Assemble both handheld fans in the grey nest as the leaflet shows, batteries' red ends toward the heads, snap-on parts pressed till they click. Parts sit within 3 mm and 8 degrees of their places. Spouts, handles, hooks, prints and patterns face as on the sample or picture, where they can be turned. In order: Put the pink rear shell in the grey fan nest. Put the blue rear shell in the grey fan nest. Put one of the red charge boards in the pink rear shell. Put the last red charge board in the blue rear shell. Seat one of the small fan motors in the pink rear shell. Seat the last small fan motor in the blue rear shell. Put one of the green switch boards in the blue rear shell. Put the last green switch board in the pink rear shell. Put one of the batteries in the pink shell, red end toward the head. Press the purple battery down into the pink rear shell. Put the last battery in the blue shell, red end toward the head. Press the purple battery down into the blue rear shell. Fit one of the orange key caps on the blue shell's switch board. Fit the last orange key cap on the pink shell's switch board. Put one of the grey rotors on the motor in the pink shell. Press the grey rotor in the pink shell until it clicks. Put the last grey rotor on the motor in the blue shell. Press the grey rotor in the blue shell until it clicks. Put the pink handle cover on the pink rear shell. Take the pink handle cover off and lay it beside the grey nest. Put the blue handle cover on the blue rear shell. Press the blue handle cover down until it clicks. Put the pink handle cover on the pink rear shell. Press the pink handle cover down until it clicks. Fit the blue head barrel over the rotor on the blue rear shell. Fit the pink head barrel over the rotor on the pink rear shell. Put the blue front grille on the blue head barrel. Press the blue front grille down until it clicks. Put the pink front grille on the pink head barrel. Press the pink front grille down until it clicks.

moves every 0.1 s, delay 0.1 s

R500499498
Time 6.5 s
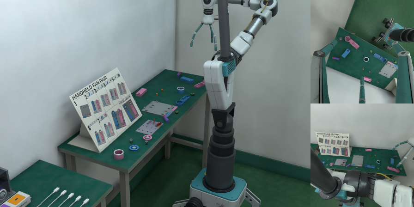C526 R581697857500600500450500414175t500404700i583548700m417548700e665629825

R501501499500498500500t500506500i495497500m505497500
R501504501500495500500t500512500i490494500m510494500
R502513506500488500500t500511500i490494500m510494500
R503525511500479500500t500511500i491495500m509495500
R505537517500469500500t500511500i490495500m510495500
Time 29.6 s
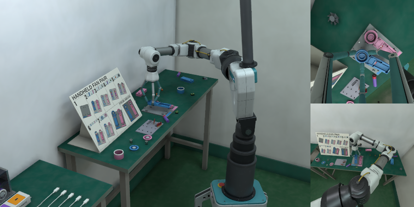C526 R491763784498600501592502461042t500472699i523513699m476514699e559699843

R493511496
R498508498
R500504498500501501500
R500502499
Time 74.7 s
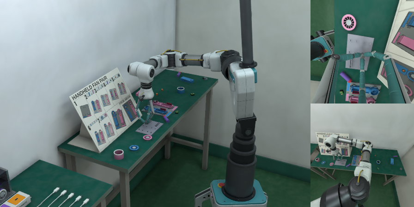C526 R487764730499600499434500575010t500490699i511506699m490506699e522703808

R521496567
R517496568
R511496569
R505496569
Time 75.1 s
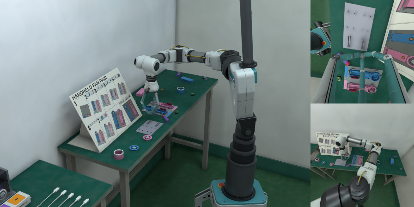C526 R493763755500600499434500575010t500490699i511506700m490506699e541701830

R497496567
R491497563
R486499552
R485502539
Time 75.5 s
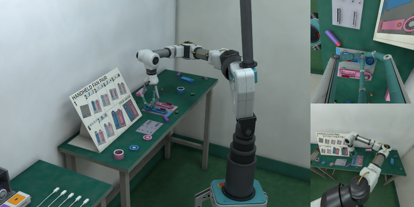C526 R491763776500600499434501575010t500490699i511506700m490506699e553699840

R488505524
R493507512
R497506504
hold
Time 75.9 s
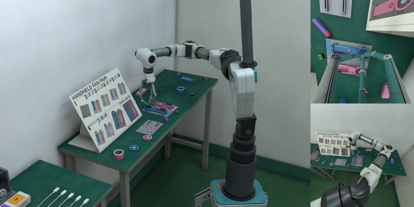C526 R488765783500600500434500575010t500490699i511506700m490506699e555699841

R500501499
R501500499
R501500499
R501500499
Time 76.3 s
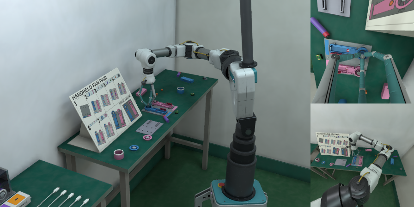C526 R488766783500600500434500575010t500490699i511506700m490506699e555699841

R501500499
hold
Ri480487491m520490491
hold
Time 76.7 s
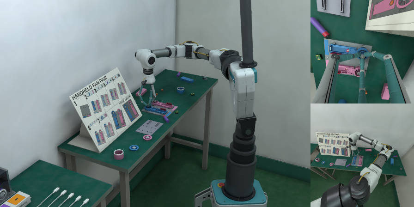C526 R488766783500600500434500575010t500490699i511506700m490506699e555699841

hold
R501499499
R501500499
R501501499
R501503499
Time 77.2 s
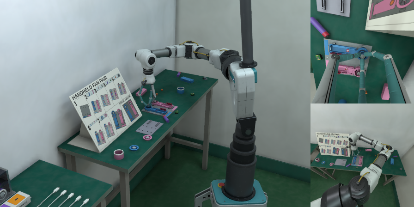C526 R488766783500600500434500575010t500490699i511506700m490506699e555699841

R501504499
R501505499
R501506499
R501506499
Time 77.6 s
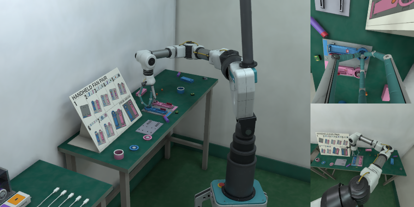C526 R488768783500600500434500575010t500490699i511506700m491506699e555700841

R501506499
R501506499
hold
hold
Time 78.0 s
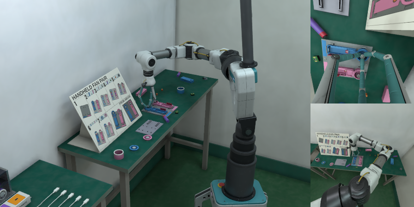C526 R488769783500600500434500575010t500490699i511506699m490506699e555700841

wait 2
R501503499
R501501499t500510497i485491494m515493494
Rt500504499i495497498m505497498
R501500499t500499500i501500500m499500500
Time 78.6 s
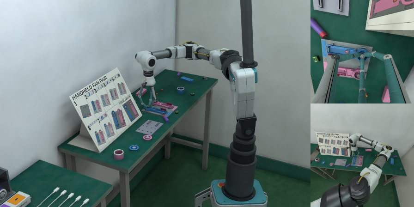C526 R488769783500600500434500575010t500489699i511506699m490506699e555700841

Rt500499500i501501500m499501500
R501499499t500498499i502501500m498501500
R501498499t500497500i502501500m498502500
R501496499t500496500i503502500m497502500
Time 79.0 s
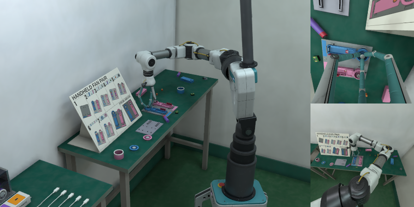C526 R488769783500600500434500575013t500487699i512507698m489506698e555700841

R501492499i504502501m496502501
R501489499t500497501m497502501
R501489499i501501501
R501491499
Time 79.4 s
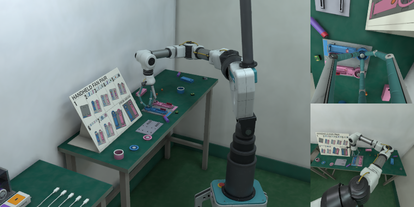C526 R488766782500600500434500575021t500483700i515509699m486509699e555700841

R501494499i499500500
hold
hold
hold
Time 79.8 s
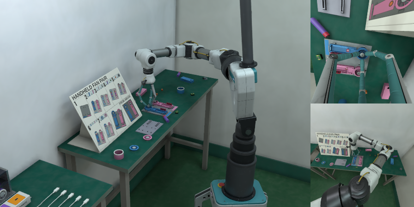C526 R488765782500600500434500575021t500483700i515509700m485509699e555699841

Rt500503500i497498500m502499500
R501499499t500505500i496497500m504497500
R501500499t500506500i496497500
R501501499t500505500i496498500m504498500
R501502499t500502499i497499499m502499499
